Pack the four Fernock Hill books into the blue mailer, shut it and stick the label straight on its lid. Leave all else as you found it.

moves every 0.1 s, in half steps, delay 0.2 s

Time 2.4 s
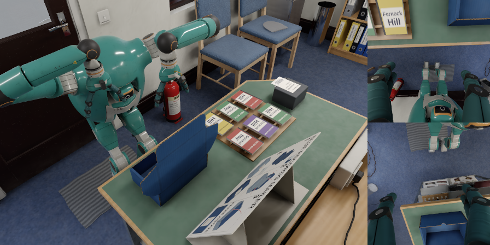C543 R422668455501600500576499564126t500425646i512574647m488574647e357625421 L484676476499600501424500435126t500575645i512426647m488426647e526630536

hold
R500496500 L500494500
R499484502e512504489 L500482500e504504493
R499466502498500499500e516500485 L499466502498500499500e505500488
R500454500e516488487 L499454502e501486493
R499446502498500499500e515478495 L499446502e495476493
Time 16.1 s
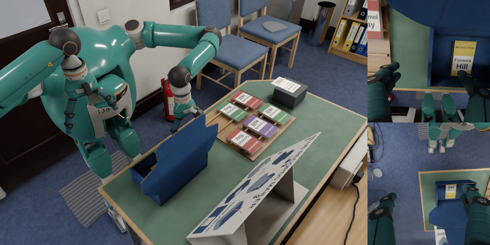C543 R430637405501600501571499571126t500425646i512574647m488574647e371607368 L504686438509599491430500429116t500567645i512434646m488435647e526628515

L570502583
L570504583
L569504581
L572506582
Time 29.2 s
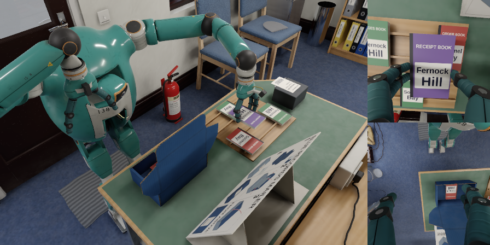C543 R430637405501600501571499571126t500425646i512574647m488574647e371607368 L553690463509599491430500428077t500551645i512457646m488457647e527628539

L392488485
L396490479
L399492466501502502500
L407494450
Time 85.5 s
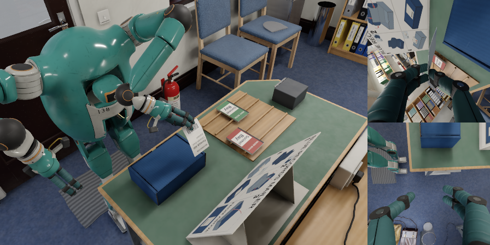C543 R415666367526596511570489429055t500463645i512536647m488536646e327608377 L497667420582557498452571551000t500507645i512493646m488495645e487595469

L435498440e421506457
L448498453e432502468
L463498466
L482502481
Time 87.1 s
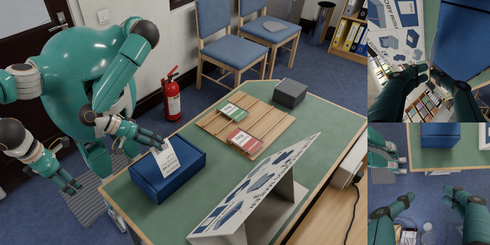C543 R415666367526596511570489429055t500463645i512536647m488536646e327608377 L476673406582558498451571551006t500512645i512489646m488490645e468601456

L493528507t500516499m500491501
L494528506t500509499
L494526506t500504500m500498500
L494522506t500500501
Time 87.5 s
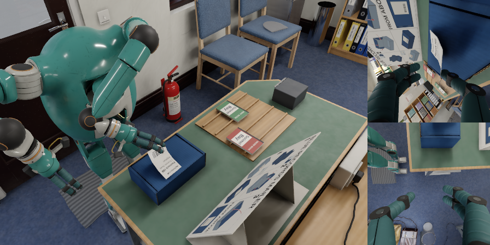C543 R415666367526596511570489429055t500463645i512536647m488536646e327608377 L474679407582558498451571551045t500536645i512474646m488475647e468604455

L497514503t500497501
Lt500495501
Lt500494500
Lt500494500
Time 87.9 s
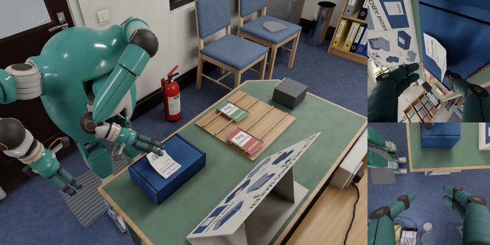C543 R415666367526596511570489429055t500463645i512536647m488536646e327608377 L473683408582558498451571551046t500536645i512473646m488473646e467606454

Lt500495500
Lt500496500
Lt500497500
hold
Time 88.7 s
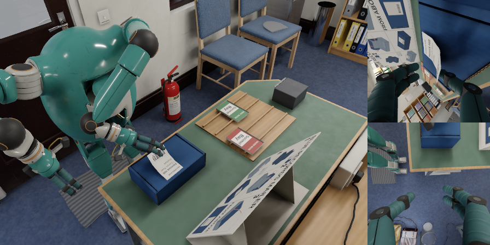C543 R415666367526596511570489429055t500463645i512536647m488536646e327608377 L473683408582558498451571551037t500527645i512473646m488473646e467606454

L494512506511504503500t500501500
L499510501515504510500
L504510499521502519500
L504510499524500524500
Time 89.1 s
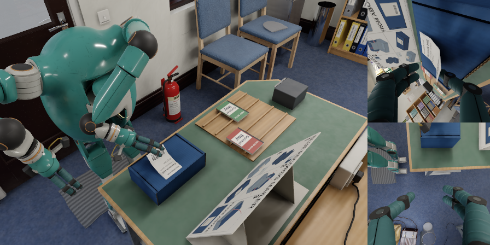C543 R415666367526596511570489429055t500463645i512536647m488536646e327608377 L472684409581558499452567557037t500527645i512473646m488473646e468607454

L506510497525500526500
L506510497524500524500t500501501
L503512497524500524500
L503514497524500524500
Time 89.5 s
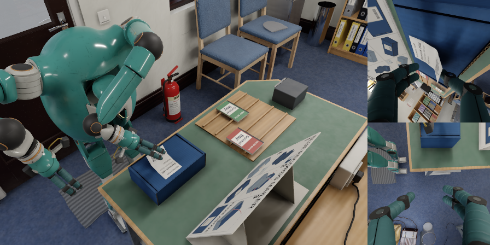C543 R415666367526596511570489429055t500463645i512536647m488536646e327608377 L473687409570571510443547567038t500528645i512473646m488473646e472610455

L504514499525500526500t500501500
L504514499527500524500
L504512499525500523500
L503510497524500524500
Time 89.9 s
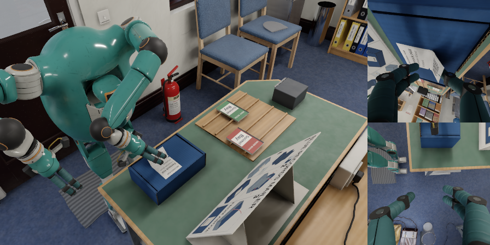C543 R415666367526596511570489429055t500463645i512536647m488536646e327608377 L473690409556579525436522574038t500529646i512473646m488473646e474616454

L504508496521500521500
L504506499515500516500
L501504499508500509500t500499500
Lt500499500
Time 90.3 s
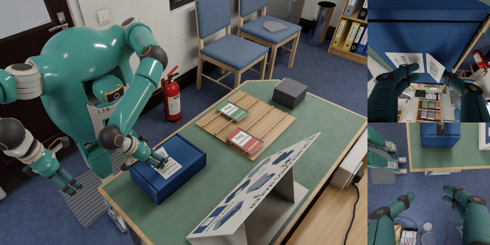C543 R415666367526596511570489429055t500463645i512536647m488536646e327608377 L473691409543582538434499575040t500530646i512473646m488473646e473622453

Li500500501
hold
Rt500495500i500504500m500504500 Lt500504499i500495501m500495500
Rt500487500i500513500m500513500 L496506504t500514499i500485501m500487500
Rt500479500i500521500m500520500 L493506510t500520499i500477501m500484500
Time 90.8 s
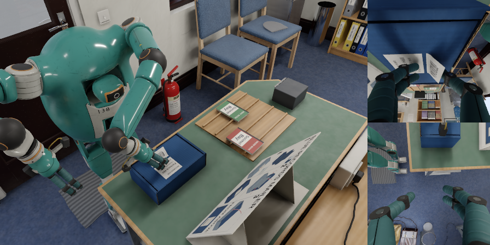C543 R415666367526596511570489429056t500463645i512536647m488536646e327608377 L473691409541582540434496575039t500529646i512473646m488473646e473622453

Ri500518500m500518500 L489504514t500522499i500474501
Rm500511500 L490504513t500511500i500473501
Rt500496500 L493506510t500500501i500477499
L494506508t500496501i500482499
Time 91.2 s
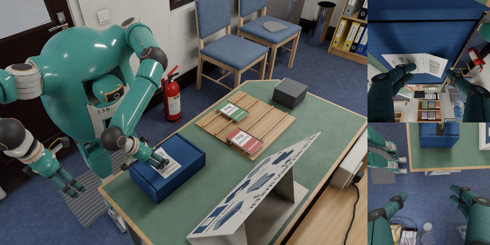C543 R415666367526596511570489429095t500443645i512556647m488555647e327608377 L472691411541582540434496575072t500549645i512461646m488458647e474621453

L496506507
L496504504t500498500i500489500
L499490501499500501500i500492500
L504478499494500506500i500496501
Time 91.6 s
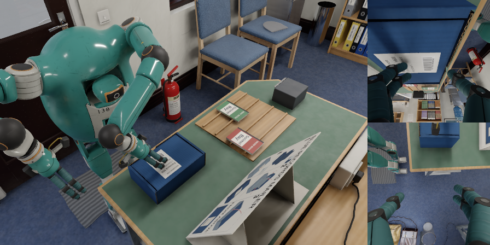C543 R415666367526596511570489429100t500441645i512558647m488558647e327608377 L470691412541582540434496575076t500546646i512449645m488457647e475620454

L511480494486498514500i500507501
L513492493479496521500i500512501
L514500494476496524500i500511500
L516502493476496524500i500507500
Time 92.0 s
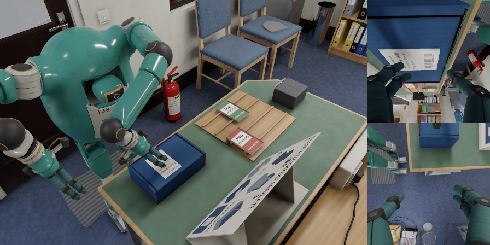C543 R415666367526596511570489429100t500441645i512558647m488558647e327608377 L471688412535587534434497575076t500545645i512447646m488457647e483616458

L516502490476496524500
L516502490476496524500
L516500493476496524500
L516504493476496524500
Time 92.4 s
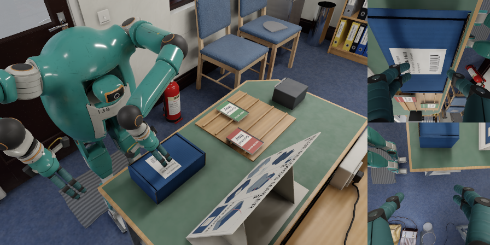C543 R415666367526596511570489429100t500441645i512558647m488558647e327608377 L474689409517597518432499573072t500545646i512455647m488457647e495615466

L513508493479496518500
L509512494486496514500
L506514497493498507500
L503516497497500503500
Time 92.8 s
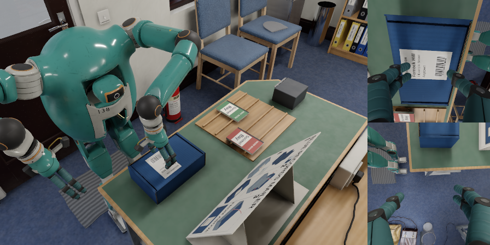C543 R415666367526596511570489429100t500441645i512558647m488558647e327608377 L476690408502600502430500571072t500545646i512456647m488457647e504618474

L503516497e499502499
L503514497
L501508499
L500502500m500499500
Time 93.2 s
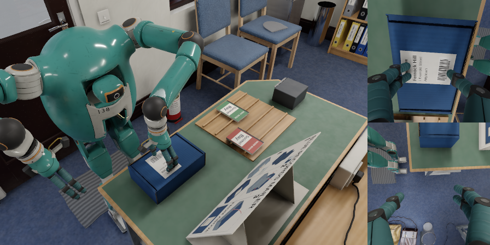C543 R415666367526596511570489429100t500441645i512558647m488558647e327608377 L477693407500600500430500571072t500545646i512456646m488457646e505619474

L500482500
L500456503
L507432516499500501500
L517426534496500501500
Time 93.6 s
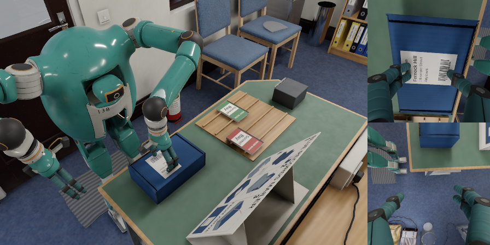C543 R415666367526596511570489429100t500441645i512558647m488558647e327608377 L477690407500600500430500571072t500545646i512456647m488456646e505616475

L532440558491500503500
L542460579490502504500
L545472588489502506500
L546474589489500506500e546484615
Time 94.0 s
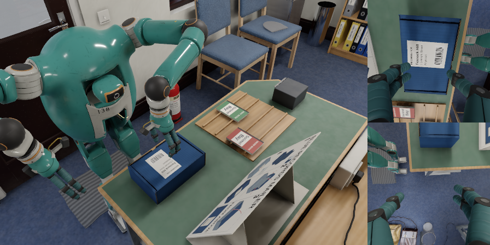C543 R415666367526596511570489429100t500441645i512558647m488558647e327608377 L482677416499600495430503571072t500545646i512456647m488456646e514609490

L547474588489500506500e536486619
L547476588490500504500e527492622
L543476584490500504500e518496618
L538478575490502504500e506498606
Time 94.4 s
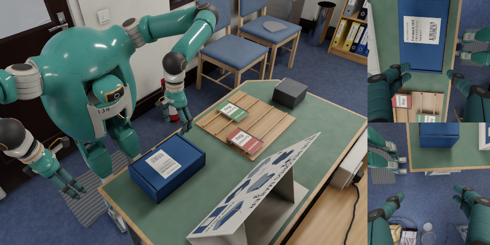C543 R415666367526596511570489429100t500441645i512558647m488558647e327608377 L492671435495599486430507571072t500545646i512456647m488456646e522607516

L531482560491502503500
L521488541496500501500
L511496520499500501500
L506498506
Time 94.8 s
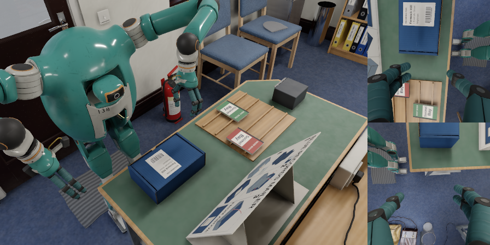C543 R415665367526596511570489429100t500441645i512558647m488558647e327608377 L500666450493597478430511571072t500545646i512456647m488456646e523606535

hold
hold
hold
hold
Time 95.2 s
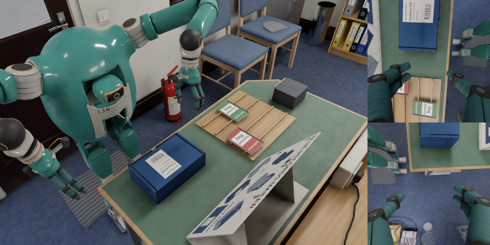C543 R415666367526596511570489429100t500441645i512558647m488558647e327608377 L501666451493597478430511571072t500545646i512456647m488456646e523607536

hold
R500498500 L500502500
hold
hold
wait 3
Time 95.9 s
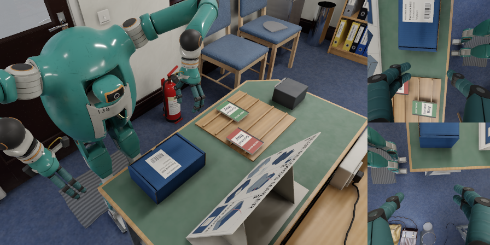C543 R415665367526596511570489429100t500441645i512558647m488558647e327608377 L501666451493597478430511571072t500545646i512456647m488456646e523607536

hold
hold
hold
hold
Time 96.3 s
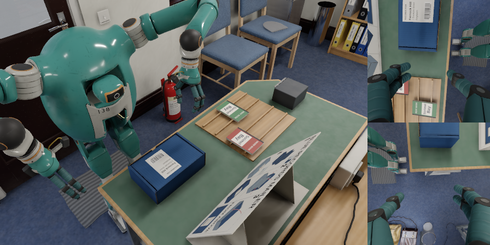C543 R415665367526596511570489429100t500441645i512558647m488558647e327608377 L501666451493597478430511571072t500545646i512456647m488456646e523607536

hold
hold
hold
hold
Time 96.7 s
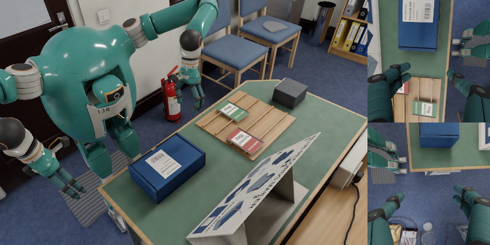C543 R415665367526596511570489429100t500441645i512558647m488558647e327608377 L501666451493597478430511571072t500545646i512456647m488456646e523607536

done
